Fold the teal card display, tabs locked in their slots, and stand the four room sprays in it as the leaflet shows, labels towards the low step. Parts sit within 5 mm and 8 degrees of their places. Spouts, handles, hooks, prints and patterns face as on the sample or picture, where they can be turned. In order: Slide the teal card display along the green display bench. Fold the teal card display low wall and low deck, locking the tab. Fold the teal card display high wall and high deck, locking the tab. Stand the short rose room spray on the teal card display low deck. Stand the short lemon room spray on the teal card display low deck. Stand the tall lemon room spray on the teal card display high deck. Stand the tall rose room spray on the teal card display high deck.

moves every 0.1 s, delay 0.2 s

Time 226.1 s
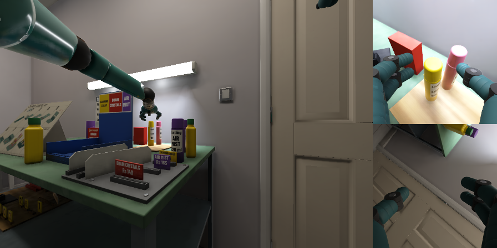C500 R562461290493555583449427545073t500454646i512544646m488545647e614431183 L445492452481543588598499521060t500539645i512462647m488462647e425452333 E540500

L497515511t500496500i500504500m500504500
L498512509t500495500i500505500m500505500
L499509507t500495500i500505500m500505500
L499505504i500502500m500502500
Lt500490499i500507499m500507499
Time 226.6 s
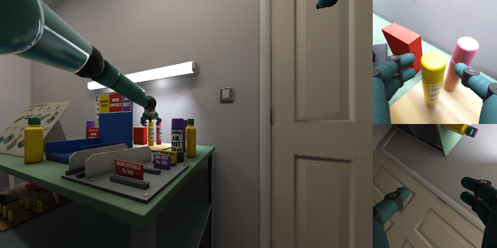C500 R562461290493555583449427545073t500454646i512544646m488545647e614431183 L444500457480543588598500522052t500535645i512466647m488466647e431456337 E540500

Lt500497500i500503500m500503500
Lt500492499i500508499m500508499
Lt500496500i500505500m500505500
hold
Lt500497501i500504501m500504501
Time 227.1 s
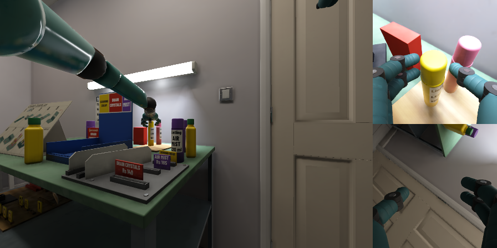C500 R562461290493555583449427545073t500454646i512544646m488545647e614431183 L444500457480543588598500522036t500526645i512474646m488474646e431456337 E540500

Lt500497501i500504501m500504501
Lt500496500i500505500m500505500
Lt500501500i500506500m500500499
Lt500498499i500502499m500502499
Lt500489497i500507498m500509498
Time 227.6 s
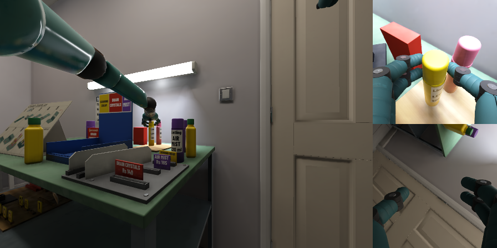C500 R562461290493555583449427545073t500454646i512544646m488545647e614431183 L444500457480543588598500522030t500525646i512478647m488476647e431456337 E540500

Lt500479492i500513495m500516495
Lt500475489i500518493m500520493
Lt500476490
Lt500477491
hold
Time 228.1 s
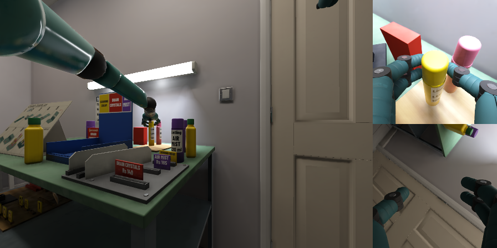C500 R562461290493555583449427545073t500454646i512544646m488545647e614431183 L444500457480543588598500522027t500522645i512480646m488477647e431456337 E540500

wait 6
L500492500
L500483500
L500470500
L500460500
L500452499
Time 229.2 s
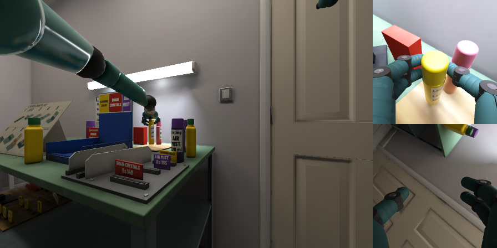C500 R562461290493556583449427545073t500454646i512544646m488545647e614431183 L444495457480543588598500522027t500522645i512480646m488477647e431454336 E540500

L500448499e501484495
L501447498e504483495
L502447497e506484496
L501447496
L501446495
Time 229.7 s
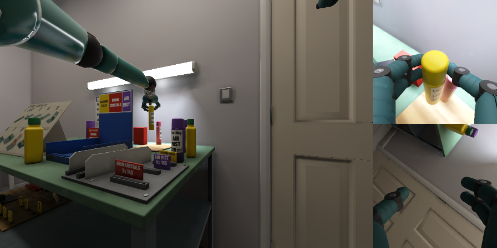C500 R562461290493555583449427545073t500454646i512544646m488545647e614431183 L444468456480543588598500522027t500522645i512480646m488477647e431446334 E540500

L503447493
L503448491
L503449488
L504453486
L504465485
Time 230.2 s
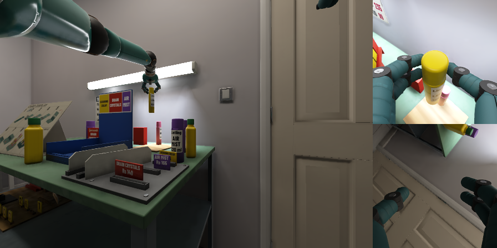C500 R562461290493556583449427545073t500454646i512544646m488545647e614431183 L445439452480543588598500522027t500522645i512480646m488477647e438437332 E540500

L503480486500500500500
L500492492
L500498498
hold
hold
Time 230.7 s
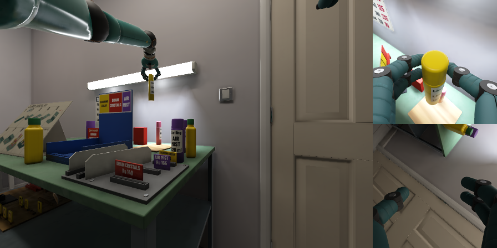C500 R562461290493555583449427545073t500454646i512544646m488545647e614431183 L446426446480543588598500522027t500522645i512480646m488477647e438433330 E540500

hold
Lt500478491i500517494m500521492 B500501500
B499502500
L500500500 B499503500
B498505500
B498506500
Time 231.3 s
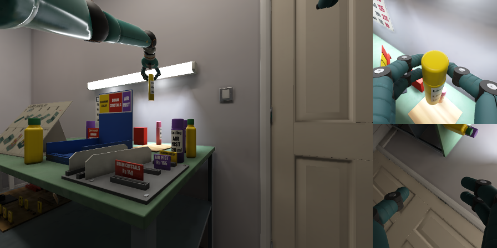C500 R562461290493555583449427545073t500454646i512544646m488545647e613431183 L447426446480543588598500522027t500522645i512480646m488477646e438433330 E540500

B497507500
B497508500
B496510500
B496511499
B495512499
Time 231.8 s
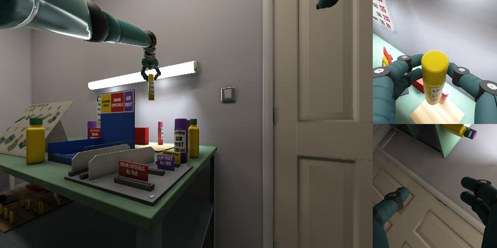C500 R562461290493555583449427545073t500454646i512544646m488545647e613431184 L447426446480543588598500522027t500522645i512480646m488477646e437433330 E540500

B495514500
B495515500
B494516500
B493517499
B493519499
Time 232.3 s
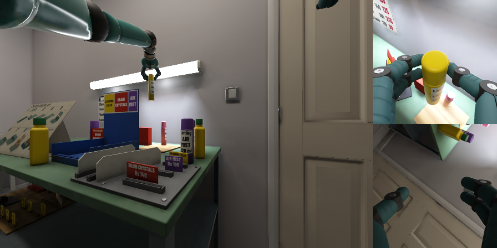C500 R562461290493555583449427545073t500454646i512544646m488545647e613431184 L447426446480543588598500522027t500522645i512480646m488477646e437433330 E540500

B493520500
B492521500
B492521499
B492523499
B491524500
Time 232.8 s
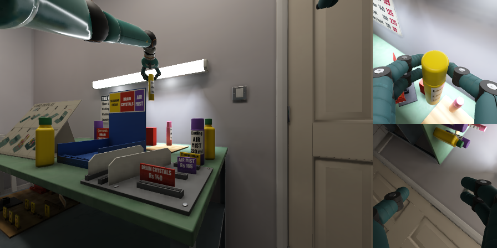C500 R562461290493556583449427545073t500454646i512544646m488545647e613431183 L447426446480543588598500522027t500522645i512480646m488477646e437433330 E540500

B490525500
B490526499
B490527499
B490528499
B489529500
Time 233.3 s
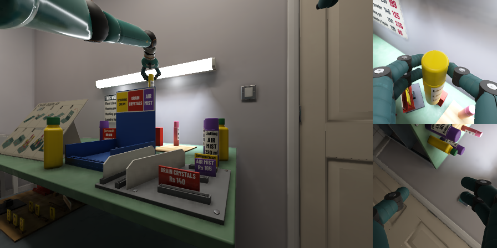C500 R562461290493555583449427545073t500454646i512544646m488545647e612431184 L447426446480543588598500522027t500522645i512480646m488477646e436433330 E540500

B489530500
B488531499
B488532499
B488533499
B488534499
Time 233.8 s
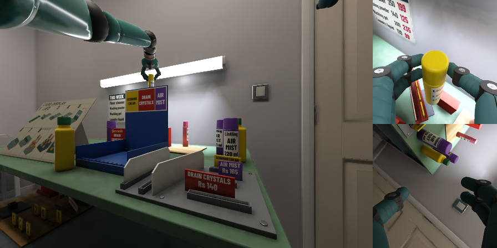C500 R562461290493555583449427545073t500454646i512544646m488545647e612431184 L447426446480543588598500522027t500522645i512480646m488477646e436433330 E540500

B487534499
B487534499
B487535499
B486536499
B486537500
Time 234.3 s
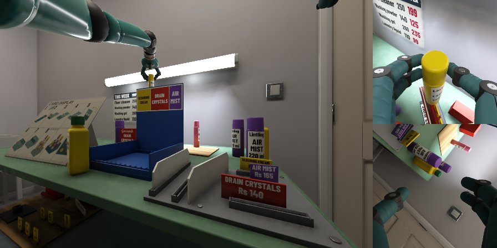C500 R562461290493555583449427545073t500454646i512544646m488545647e612431184 L447426446480543588598500522027t500522645i512480646m488477646e436433331 E540500

B486538500
B486539499
B486538499
B486538499
B485539499
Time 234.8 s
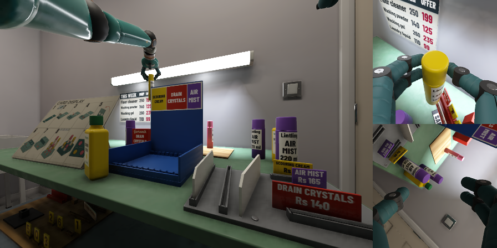C500 R562461290493555583449427545073t500454646i512544646m488545647e612431184 L447426446480543588598500522027t500522645i512480646m488477646e436433330 E540500

B485540499
B485540499
B485540499
B485541499
B485541499
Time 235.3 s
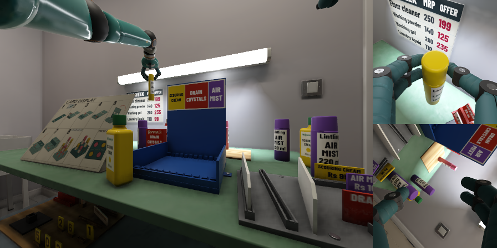C500 R562461290493555583449427545073t500454646i512544646m488545647e612431184 L446426446480543588598500522027t500522645i512480646m488477646e436433330 E540500

B485541499
B484541499
B484541499
B485541499
B485541499
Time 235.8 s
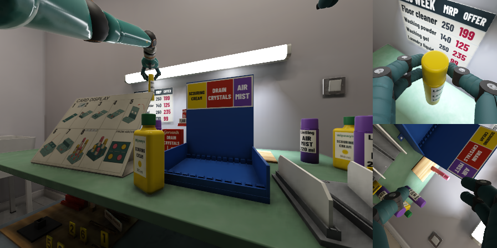C500 R562461290493556583449427545073t500454646i512544646m488545647e611431184 L447426446480543588598500522027t500522645i512480646m488477646e436433330 E540500

B485541499
B485541499
B485541499
B484541499
B484541499
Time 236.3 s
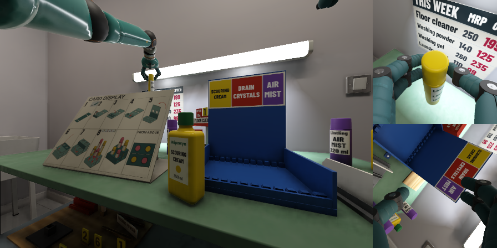C500 R562461290493555583449427545073t500454646i512544646m488545647e612431184 L447426446480543588598500522027t500522645i512480646m488477646e436433331 E540500

B485540499
B485539499
B485539499
B486539499
B486539499
